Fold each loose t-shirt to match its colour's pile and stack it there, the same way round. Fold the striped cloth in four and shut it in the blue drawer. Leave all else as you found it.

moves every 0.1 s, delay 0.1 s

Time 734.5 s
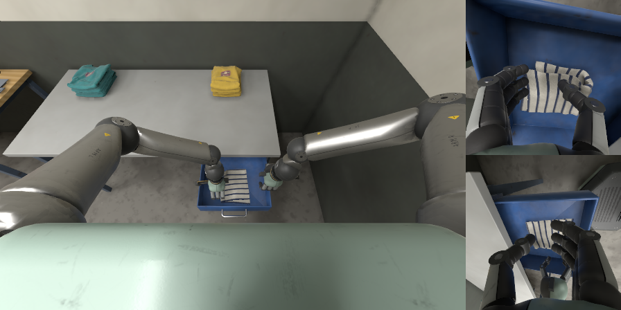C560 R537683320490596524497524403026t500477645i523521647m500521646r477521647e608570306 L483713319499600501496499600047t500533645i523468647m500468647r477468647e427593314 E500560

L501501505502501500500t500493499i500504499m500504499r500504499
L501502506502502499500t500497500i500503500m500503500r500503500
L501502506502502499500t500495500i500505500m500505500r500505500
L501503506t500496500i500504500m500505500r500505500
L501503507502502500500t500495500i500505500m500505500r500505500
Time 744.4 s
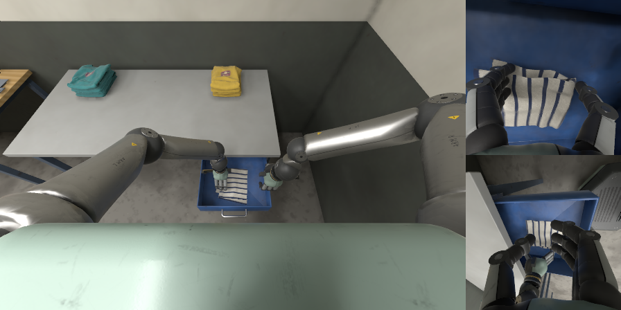C560 R537683320490596524497524403026t500477645i523521647m500521646r477521647e608570306 L486727340500600508502492600103t500557644i523448647m500436646r477437646e440600311 E500560

Lt500473498i500512500m500516502r500517502
Lt500482498i500509500r500512501
Lt500493499i500503500m500506501r500507501
Lt500502500m500503500r500503500
Lt500497499i500508499m500510499r500511499
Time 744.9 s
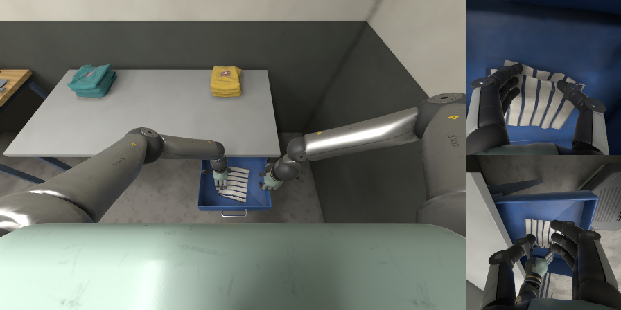C560 R537683321490596524497524403026t500477645i523521647m500521646r477521647e608570307 L486727340500600508502492600064t500532644i523458647m500450648r477451647e440600311 E500560

Lt500499499i500507499m500508499r500509499
Lt500499500
Lt500499501i500504500m500504500r500505500
Lt500500501
Li500502500r500503500
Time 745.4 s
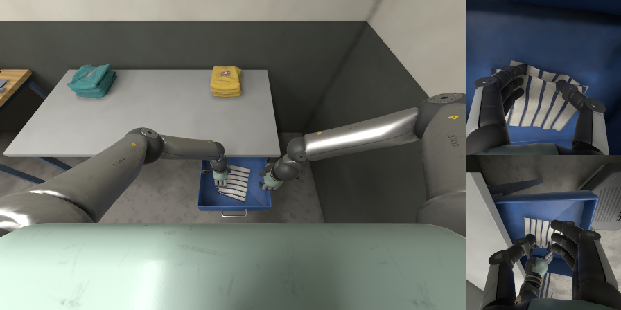C560 R537683320490596524497524403026t500477645i523521647m500521646r477521647e608570307 L486728340500600508502492600054t500532644i523467646m500460646r477460646e440600311 E500560

Lm500502500
Lr500502500
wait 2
L499494499
L499488498t500502500m500501500r500502500
L500485498501500499500t500504500i500499500m500503500r500503500
L499483496t500505500i500498500
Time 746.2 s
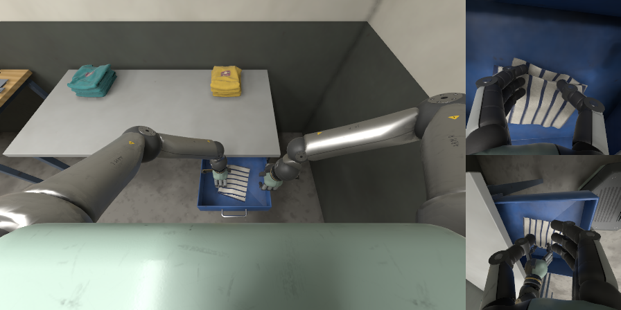C560 R537683320490596524497524403026t500477645i523521647m500521646r477521647e608570306 L486724340500600509502491600053t500532645i523467646m500462646r477462646e437598312 E500560

L498482494t500505500i500497500m500502500r500501500
L498481492
L497480490t500503500i500497500m500499500r500499500
L496479490
L495479490t500504500i500496500m500497500r500497500
